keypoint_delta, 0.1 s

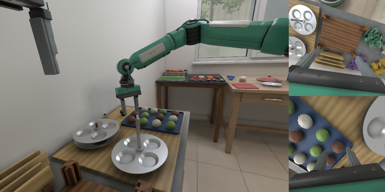R -80 266 600, 5 100 -8, -88 1 -48, 52. L -156 12 145, 0 100 0, -27 0 -96, 110. Base. Camera 1164, -2 31 95, 100 5 0

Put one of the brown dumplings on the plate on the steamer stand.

R501500499498500500498500500 L500500500500500500500500500 B500500500
